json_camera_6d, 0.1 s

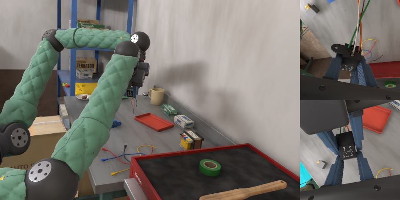R -80 -26 1109, -1 64 77, 98 15 -11, 27. L -75 -37 1135, -15 98 -11, 98 14 -10, 31. Camera 522, 11 -94 -31
{"right": {"position": [-0.080, -0.026, 1.109], "rotation": [0.183, -0.754, 0.631, 0.983, 0.148, -0.107], "gripper": 0.027}, "left": {"position": [-0.075, -0.037, 1.135], "rotation": [0.085, 0.127, 0.988, 0.985, 0.141, -0.103], "gripper": 0.031}}

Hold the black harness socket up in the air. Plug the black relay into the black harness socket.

{"right": {"position": [-0.080, -0.025, 1.106], "rotation": [0.181, -0.751, 0.635, 0.983, 0.145, -0.109], "gripper": 0.049}, "left": {"position": [-0.074, -0.038, 1.137], "rotation": [0.084, 0.118, 0.989, 0.984, 0.144, -0.101], "gripper": 0.021}}
